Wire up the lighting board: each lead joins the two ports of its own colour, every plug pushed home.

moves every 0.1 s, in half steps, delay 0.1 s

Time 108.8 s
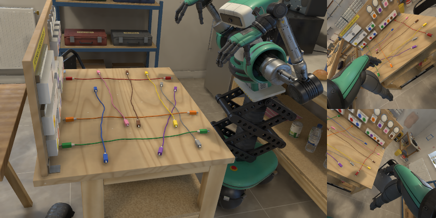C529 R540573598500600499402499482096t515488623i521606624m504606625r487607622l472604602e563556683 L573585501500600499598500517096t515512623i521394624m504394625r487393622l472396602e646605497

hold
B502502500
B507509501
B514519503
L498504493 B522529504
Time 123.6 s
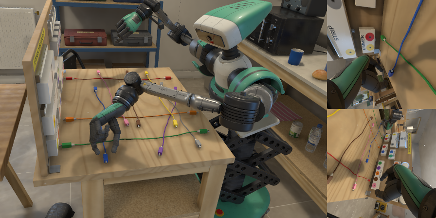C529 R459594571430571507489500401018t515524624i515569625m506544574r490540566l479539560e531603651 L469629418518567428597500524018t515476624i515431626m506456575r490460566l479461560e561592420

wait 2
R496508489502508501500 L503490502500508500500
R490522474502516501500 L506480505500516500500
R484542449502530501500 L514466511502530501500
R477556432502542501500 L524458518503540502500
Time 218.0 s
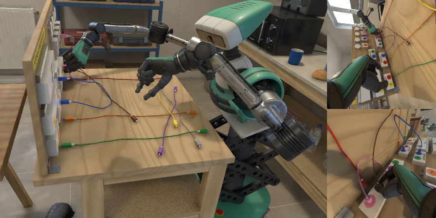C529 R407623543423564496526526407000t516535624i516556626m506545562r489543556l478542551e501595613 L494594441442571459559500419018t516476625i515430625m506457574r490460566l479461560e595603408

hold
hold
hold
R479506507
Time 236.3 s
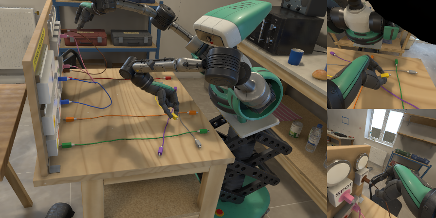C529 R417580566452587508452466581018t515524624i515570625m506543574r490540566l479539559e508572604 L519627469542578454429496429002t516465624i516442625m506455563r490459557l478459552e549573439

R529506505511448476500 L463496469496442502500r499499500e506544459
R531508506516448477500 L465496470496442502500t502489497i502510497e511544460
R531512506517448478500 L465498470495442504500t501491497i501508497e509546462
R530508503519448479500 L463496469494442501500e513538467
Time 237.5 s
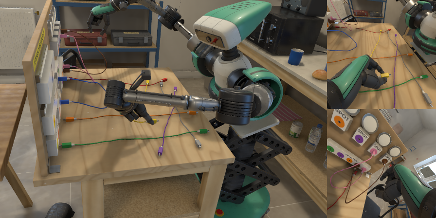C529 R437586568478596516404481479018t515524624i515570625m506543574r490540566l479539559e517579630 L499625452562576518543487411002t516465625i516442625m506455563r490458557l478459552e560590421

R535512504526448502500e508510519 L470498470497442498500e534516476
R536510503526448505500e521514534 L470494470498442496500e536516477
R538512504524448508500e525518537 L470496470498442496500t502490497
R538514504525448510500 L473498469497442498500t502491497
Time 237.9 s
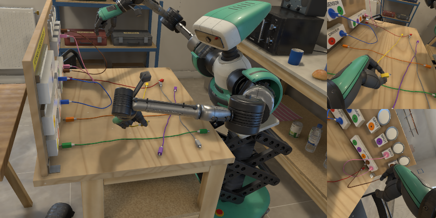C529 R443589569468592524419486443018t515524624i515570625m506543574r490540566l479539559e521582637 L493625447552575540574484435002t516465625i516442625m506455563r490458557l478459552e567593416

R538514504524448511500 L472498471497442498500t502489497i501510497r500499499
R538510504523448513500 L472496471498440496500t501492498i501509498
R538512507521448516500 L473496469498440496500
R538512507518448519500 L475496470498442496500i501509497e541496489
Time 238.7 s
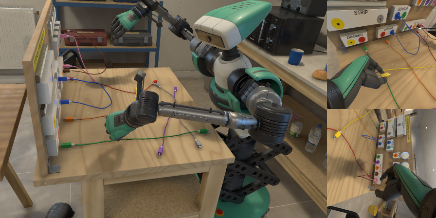C529 R456593571435575515474497403018t515524624i515570625m506543574r490540566l479539559e532594650 L481624437514574566597477505002t517465625i516442626m506455563r490457556l478459551e581594412

R513504503505482506500 L475498473501442496500
L474498475501442496500
L473498476501442496500
L473498476502440497500e506500499
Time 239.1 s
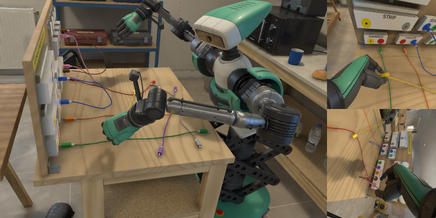C529 R459594571429570508489500401018t515524624i515570625m506543574r490540566l479539559e535597652 L474623431486573566584474547002t517465625i516442626m506455563r490457556l478459551e586593411

R500500500 L474496478502440497500e498506499
L474498478503440500500e492500501
L472496478503440500500e485484506
L473498479503442500500t501491497
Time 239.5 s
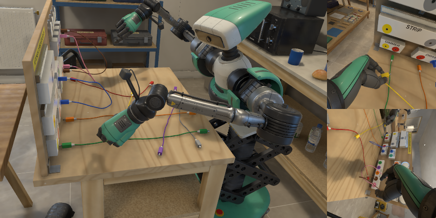C529 R458594571429570508489500401018t515524624i515570625m506543574r490540566l479539559e535597652 L468623426464573558562472573002t517465625i516442626m506455563r490457556l478459551e585593411

L473496479504440498500
L472498478504440498500e462484513
L469498478506440499500t501491497i501509497e451484518
L466500479504440501500
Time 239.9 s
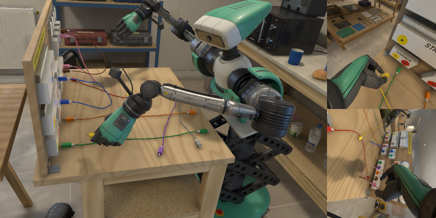C529 R459594571429570508489500401018t515524624i515570625m506543574r490540566l479539559e535597652 L462622421444572541528470591002t517465625i516442626m506455563r490457556l478459551e580589413

L461502482503442500500t500492498
L455506486503446500500
L455508490502454501500
L463508492502466501500i501508497
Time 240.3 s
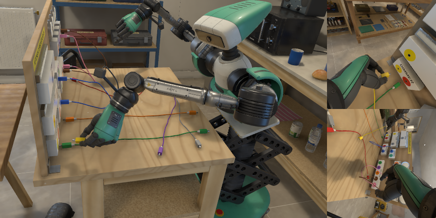C529 R459594571429570508489500401018t515524624i515570625m506543574r490540566l479539559e535597652 L454623416432571518491467594002t518465625i516442626m506455563r490457556l478459551e567585419

L476506494502480501500
hold
hold
hold
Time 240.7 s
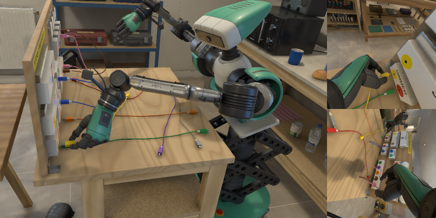C529 R458594571429570508489500401018t515524624i515570625m506543574r490540566l479539559e535597652 L448624414429570507475466591002t518465625i516442625m506455563r490457556l478459551e559585423

L500498500
hold
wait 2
L494498501499504504500
L489498501498506509500
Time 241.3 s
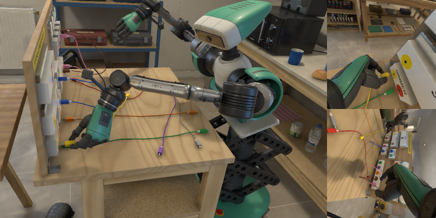C529 R458594571429570508489500401018t515524624i515570625m506543574r490540566l479539559e535597652 L448624414429570507476466591002t518465625i516442625m506455563r490457556l478459551e559585423

L487500500497506508500
L486500499
L486500499
L486500502e486494512
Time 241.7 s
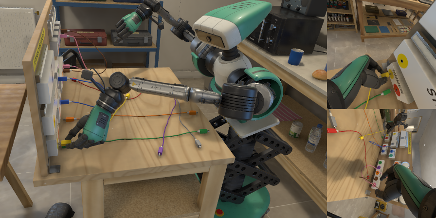C529 R459594571429570508489500401018t515524624i515570625m506543574r490540566l479539559e535597652 L445624414427567509480466592002t517465625i516442625m506455563r490457556l478459551e558586424

L490500503t500491497i501509497
Lt501489496i502511496
Lt501487496i502513496
Lt502485495i503515495
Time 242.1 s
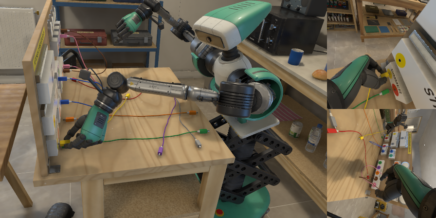C529 R459594571429570508489500401018t515524624i515570625m506543574r490540566l479539559e534597652 L444624415427568509480466592002t516465624i516442625m506455563r490457556l478459551e557585425

Lt502484495i503516494
Lt503475490i505526488m500500501
Lt504466484i507534481
L493498499t504466483
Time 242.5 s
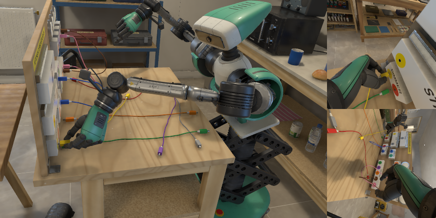C529 R459594571429570508489500401018t515524624i515570625m506543574r490540566l479539559e534597652 L444624415427568509480466592000t517464624i516442625m506455563r490457556l478459551e557585425

L489500501i507534481m500500499
L485500503
L482502507
L479502507
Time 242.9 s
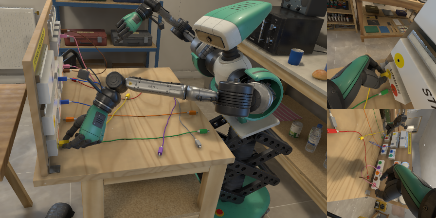C529 R459594571429570508489500401018t515524624i515570625m506543574r490540566l479539559e534597652 L443624415427568508479466592000t517463624i516442625m506455563r490457556l478459551e556585425

L478504508
L478504508
Lt504467483l500499499
hold
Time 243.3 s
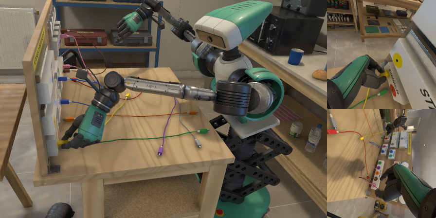C529 R459594571429570508489500401018t515524624i515570625m506543574r490540566l479539559e534597652 L442624414427568508479466592000t516462623i516441626m506455563r490457556l478458551e555585426

hold
L494502505t502483493i503520492
L502500501t500501500i500501500l500501501
L502500501t500502500i500500499
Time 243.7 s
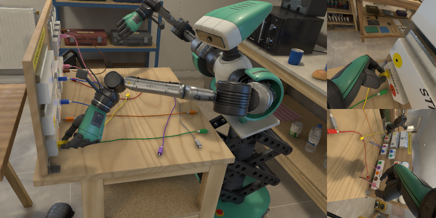C529 R459594571429570508489500401018t515524624i515570625m506543574r490540566l479539559e535597652 L442624415427567508479466592000t515462623i515439626m506455563r490457556l478458551e556585426

L503498502t500502500i500499500
L510492503t500502500i500500499
L522484504t500503500i500499500
L544474506500504500500t500510500i500494499m500501504r500502504l501500501
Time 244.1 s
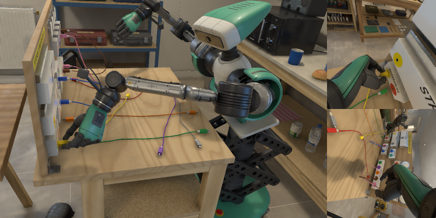C529 R458594571429570508489500401018t515524624i515570625m506543574r490540566l479539559e534597652 L444623415427567509480466592004t515464623i515436626m506455563r490457556l477459551e558585424

L561468512500508500500t500511501i500491499r500501503l501502505e559488470
L578474523498520499500t500510501m500501508r500502507l501501503e576498460
L583486539494534498500i500498500r500500504l501503504e586510458
L580502557492546497500m500500506r500500504l501502503e585526459
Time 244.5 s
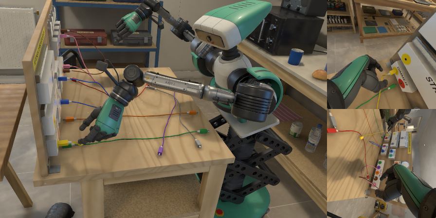C529 R459594571429570508489500401018t515524624i515570625m506543574r490540566l479539559e535597652 L456618419428567515489467594018t515475624i515428625m506456569r490459561l478460555e568584419

L571510575491554498500m500500504r500500502l501501503e575538465
L557516590491558498500m500500502r500500502e556542473
L544518600490560500500m500500502r500500502e538530484
L529520606490560500500l500500501
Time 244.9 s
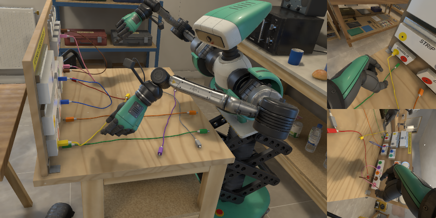C529 R459594571429570508489500401018t515524624i515570625m506543574r490540566l479539559e535597652 L469620435437570534523474594018t515476624i515430625m507456573r490459564l479462558e583590412

L520520609492560501500r500501501
L513522611493560502500r500501501l500499501
L507522612494560505500e484498505
L504522612492558507500
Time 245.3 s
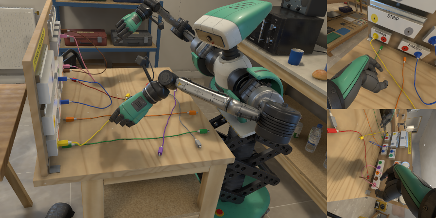C529 R458594571429570508489500401018t515524624i515570625m506543574r490540566l479539559e535597652 L473624457454572552559481578018t515476624i515430625m507456574r490459566l478461559e585593411

L502520612494558508500
L500520614494558508500
L500522614495558509500e453492515
L500522614495558509500e447488520
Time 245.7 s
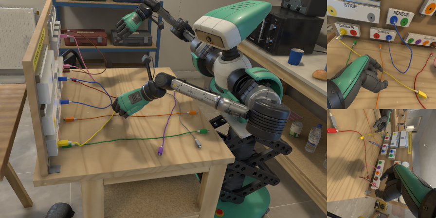C529 R459594571429570508489500401018t515524624i515570625m506543574r490540566l479539559e535597652 L474629481474573563586488550018t515476624i515430625m507456574r490460566l478461559e578592413

L502522612498558509500
L503520611498558509500
L506516606500556510500
L506500588500552510500
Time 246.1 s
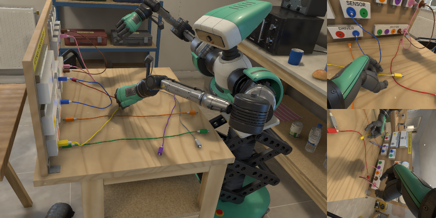C529 R458594571429570508489500401018t515524624i515570625m506543574r490540566l479539559e535597652 L476633506499574567600495507018t515476624i515430625m507456574r490460566l478461559e563592418

L505484565501544508500e460514519
L502476537502532507500e475508513
L501476516502520504500
L498484503502510501500
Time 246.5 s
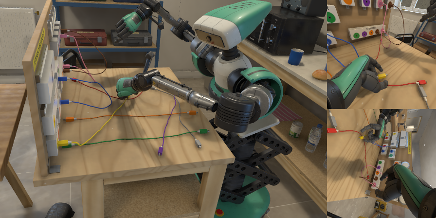C529 R459594571429570508489500401018t515524624i515570625m506543574r490540566l479539559e534597652 L477630515511574566599500483018t515476624i515430625m507456574r490460566l479461559e557594421

hold
hold
hold
hold
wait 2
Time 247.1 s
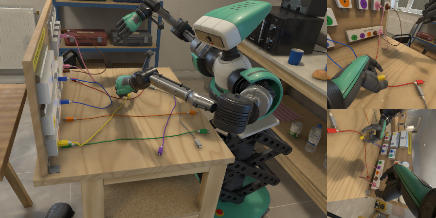C529 R458594571429570508489500401018t515524624i515570625m506543574r490540566l479539559e535597652 L477629515513574566598500481018t515476624i515430625m507456574r490460566l479461559e557594422

L488514493497500490500t500495500i500504500
L476528489495500481500
L478534493496498476500t500495500i500504500
L488530499496498482500t500496500i500504500
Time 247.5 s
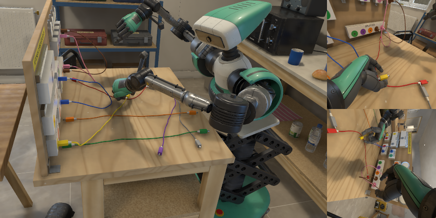C529 R458594571429570508489500401018t515524624i515570625m506543574r490540566l479539559e535597652 L474633513520574564598489482012t515472624i515433625m507456574r490460566l479461559e553596424

L500518500497500490500t500496500i500504500
L501508498498500496500t500496500i500504500
Lt500496500i500504500
Lt500496500i500504500
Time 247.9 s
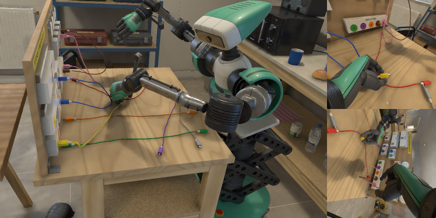C529 R459594571429570508489500401018t515524624i515570625m506543574r490540566l479539559e535597652 L473635513523573564597485482006t515468625i516437625m507456574r490460566l479461559e552596425

Lt500499500i499501500
Lt500493498i500507498m500500499r500500499l500500499
Lt501486495i501513495m500500497r500500497l501500497
Lt501482494i502517494
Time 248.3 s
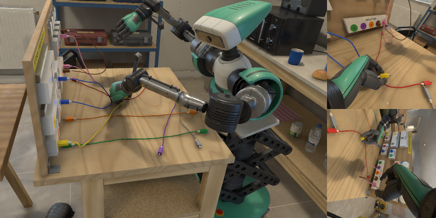C529 R459594571429570508489500401018t515524624i515570625m506543574r490540566l479539559e534597652 L473635513523573564597485482005t515467625i516438625m507456574r490460565l478461559e552596425

Lm500500497r500500497
Lt501483494m500500497r500500497l501500498
Li503516494m500500497l500500498
L503504500t500492498i501508498m500500499r500500499l500500499
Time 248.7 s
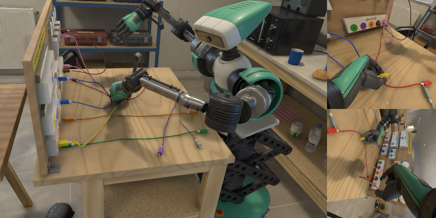C529 R459594571429570508489500401018t515524624i515570625m506543574r490540566l479539559e535597652 L473635513523573564597485482002t516465624i516439625m507456570r490460561l479461555e552596425

L503500500t500501500i500501500m500500502r500500502l500500501
L503498500t499502500i499499500m500500502r500500502
Lt500502500i500499500
Lt500502500i500498500
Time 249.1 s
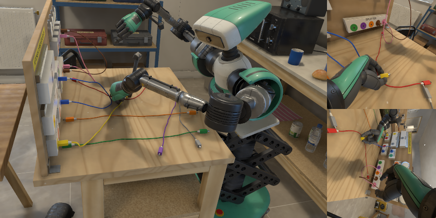C529 R458594571429570508489500401018t515524624i515570625m506543574r490540566l479539559e534597652 L473635513523574564597484482005t516467624i516438625m507456571r490460563l479461556e552596425

L502500501t500502500i500497500
hold
hold
Li499497500
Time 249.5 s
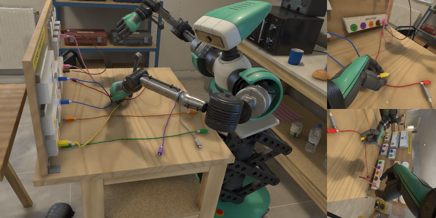C529 R459594571429570508489500401018t515524624i515570625m506543574r490540566l479539559e534597652 L474635513523574564597484482008t516469624i516436625m507456571r490460563l479461556e552596425

hold
Lt499497500i499501500m499500503r500500503l500500503
Lt499496501i500502501
Lt499496500
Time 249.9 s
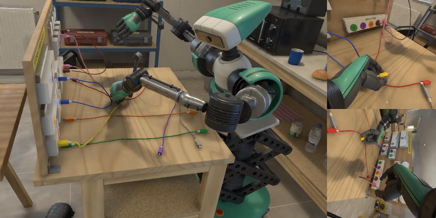C529 R459594571429570508489500401018t515524624i515570625m506543574r490540566l479539559e535597652 L474635513523574564597484482007t515468624i515436625m506456572r490460564l479461558e552596425

Lt500496500i500504500m500500501
Lt500494500i500505500
Li500506500
Lt500497499i500504499
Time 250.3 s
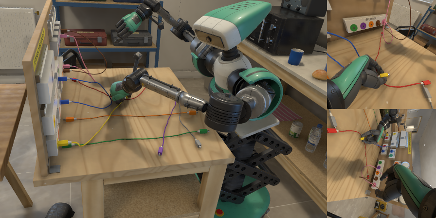C529 R459594571429570508489500401018t515524624i515570625m506543574r490540566l479539559e534597652 L473635513523574564597484482001t515464625i515439626m506456574r490460566l479461559e552596425

Lt501491496i502510496m500500498r500500498l500500499
Lt502484493i503516493m500500497r500500497l501500497
Lt501488495i502511496
Lt501493498i501506498m500500497r500500497
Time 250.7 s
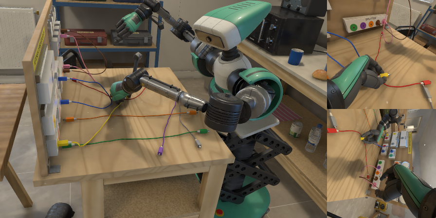C529 R458594571429570508489500401018t515524624i515570625m506543574r490540566l479539559e534597652 L473635513523574563597484482000t515463624i516440625m506456572r490460564l479461557e552596425

Lm500500497r500500497l500500498
Lm500500497l500500498
Lm500500497r500500497l500500498
Lm500500497l500499498
hold
Lm500500497r500499498l500499498
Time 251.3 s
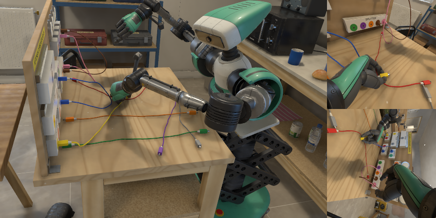C529 R458594571429570508489500401018t515524624i515570625m506543574r490540566l479539559e535597652 L474635513523574563597484482001t515463624i516440625m506456567r490460559l479460553e552596425

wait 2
R505500486499498494500 L500486500500496500500m500499498r499499499l500499499
R513502467499496489500 L502472497500490500500
R522502442499494479500 L507452485500480497500e523462493
R531504420498492470500e458458463 L513438467500470497500r500498499
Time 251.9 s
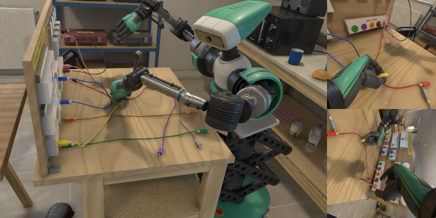C529 R460594568432573507490500400018t515524624i515570625m506543574r490540566l479539559e533596651 L473632513522574564598484485001t515463624i516439625m506455563r490459557l478459552e552594425

R541508405497490465500e454454455 L521428443500460497500i501508498
R547514403498490463500e455456450 L529428424501456496500
R555522406498490463500e456466449 L534436410501452493500t501490497i501510497
R557522410499490462500 L535436403499450494500t501489496i502511496
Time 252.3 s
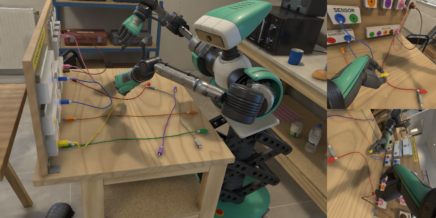C529 R468597551450586502497500400018t515524624i515570625m506543574r490540566l479539559e524588642 L477620504506573568598482510001t515463624i516440625m506455563r490457556l478458551e564586420

R563528415499490462500 L539442401499450494500t501487495i502513495
R567532420499490462500 L537446400501450496500t501485495i502514495e569522473
R570534423501490463500 L535450396502450494500t501484494i502516494e562530475
R572538427501490463500 L532454393502450494500e554534479
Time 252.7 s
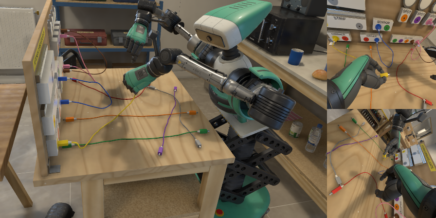C529 R481603533474597500503501400018t515524624i515570625m506543574r490540566l479539559e516583632 L484608484485572567588479543000t516463624i516440625m506455563r490457556l478458551e581585414

R575540432502490461500e471494452 L529456394501450496500e547526485
R577544436502490461500e471500452 L525462393501450496500e533526490
R578542439502490461500 L514466390501450496500
R581546441504492462500 L504472387504450495500
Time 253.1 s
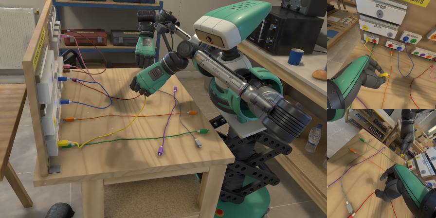C529 R497611519500600501511501401018t515524624i515570625m506543574r490540566l479539559e510582622 L489599462464572560567476570000t515463624i516440625m506455563r490457556l478458551e591591411

R581548444504492462500 L490480386502450497500
R583550445505490461500e470522447 L476486390502450497500
R583552448507490462500e473522444 L458496397502448497500
R585552452507490462500e474528442 L441504406504448498500
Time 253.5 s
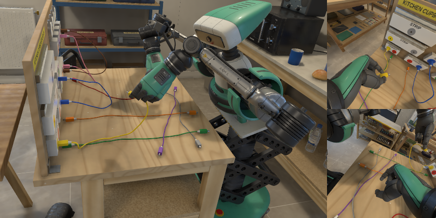C529 R514620508526596505517500402018t515524624i515570625m506543574r490540566l479539559e503585611 L487595439447571546539472588000t515463624i516440625m506455563r490457556l478458551e592593410

R584550454507490462500e475534440 L424514418504448498500
R579544457507490462500 L413520433503450500500
R564526463507492465500 L404526448503450500500
R545506474506494469500e486544456 L401528459503454500500e405470541
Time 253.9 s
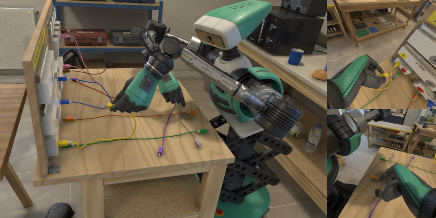C529 R534631498552584514526501403018t515524624i515570625m506543574r490540566l479539559e498594596 L471597420433570525502468595000t515463624i516440625m506455563r490457556l478458551e577587414

R525488487506494476500e490538470 L406524468503462500500e409474546
R511482496505496484500e493530482 L420520476500470500500e420484544
R501484498502498491500 L441516485500480500500e440496535
L462512493499488502500e462498523
